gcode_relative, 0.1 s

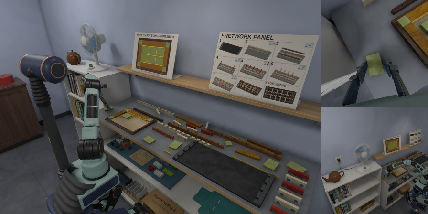R 441 499 19, 37 -12 -92, -30 -95 0, 56. Base. Camera -298 -830 694, 64 63 -43, 68 -73 -4

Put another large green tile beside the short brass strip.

G4 P0
